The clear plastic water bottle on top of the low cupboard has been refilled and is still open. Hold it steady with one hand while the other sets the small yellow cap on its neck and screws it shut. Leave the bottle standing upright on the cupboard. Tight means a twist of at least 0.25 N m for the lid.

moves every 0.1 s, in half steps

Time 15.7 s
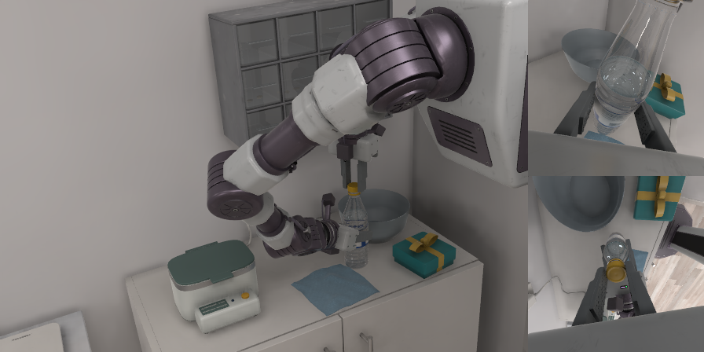C525 R539656545500600500569500428030e592557551 L542684549561540568575500433056e478606465

R504504498500618500500e498518499
R504504498500618500500
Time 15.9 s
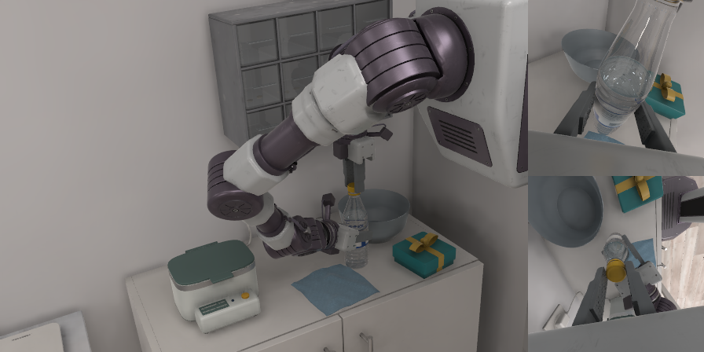C525 R539656545500600500535500406030e592559551 L542684549561540568575500433056e478606465

R504504498500618500500e498506499
R504504498500618500500e501504498
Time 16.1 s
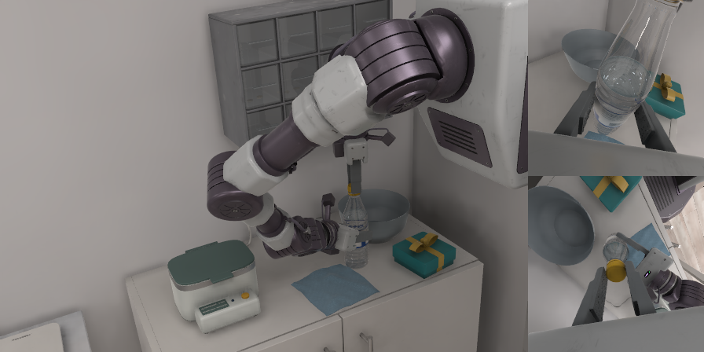C525 R539656545500600500495500400030e593560551 L542684549561540568575500433056e478606465

R504504498502618501500e498498499
R504504498502618501500
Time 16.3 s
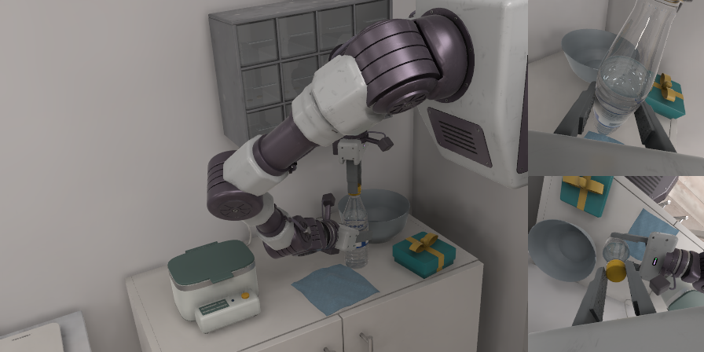C525 R539656545500600500457500410030e593559551 L542684549561540568575500433056e478606465

R503504500500618500500e497504497
R503504500500618500500e497498497
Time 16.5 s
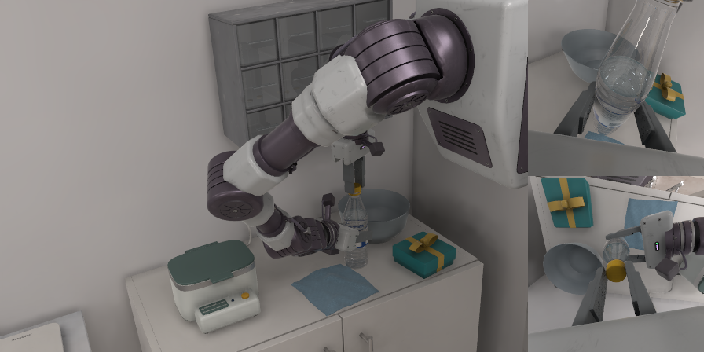C525 R539656544500600500425500434030e593560551 L542684549561540568575500433056e478606465

R503504500500620500500e494500498
R503504500502620501500e496506499
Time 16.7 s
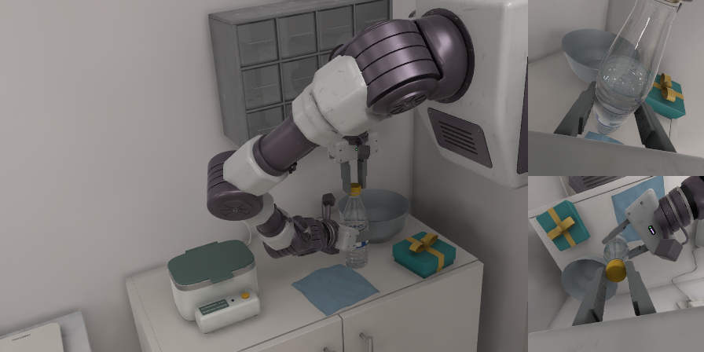C525 R539656544500600499405500469030e593559551 L542684549561540568575500433056e478606465

R503504500502620501500e498508499
R503504500500618500500e497500497
